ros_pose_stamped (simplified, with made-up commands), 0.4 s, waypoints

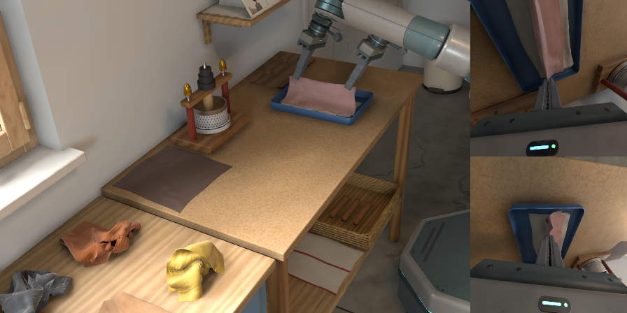R 515 81 88, 42 23 -88, 3 96 27, 2. L 717 74 85, 33 24 -91, 4 96 26, 2. Base. Camera -177 1784 990, 48 -69 -54, -84 -53 -7
right_pose: {position: {x: 0.5155, y: 0.0813, z: 0.0875}, orientation: {x: 0.046, y: 0.967, z: 0.130, w: 0.213}}
right_gripper: {position: 0.0019}
left_pose: {position: {x: 0.7173, y: 0.0742, z: 0.0846}, orientation: {x: 0.042, y: 0.977, z: 0.128, w: 0.163}}
left_gripper: {position: 0.0019}
base: {forward: 0.0000, left: 0.0000, turn_left: 0.000}

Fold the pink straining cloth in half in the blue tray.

right_pose: {position: {x: 0.5177, y: 0.0591, z: 0.0675}, orientation: {x: 0.055, y: 0.954, z: 0.206, w: 0.212}}
right_gripper: {position: 0.0000}
left_pose: {position: {x: 0.7168, y: 0.0562, z: 0.0646}, orientation: {x: 0.049, y: 0.964, z: 0.207, w: 0.162}}
left_gripper: {position: 0.0001}
base: {forward: 0.0000, left: -0.0001, turn_left: 0.000}
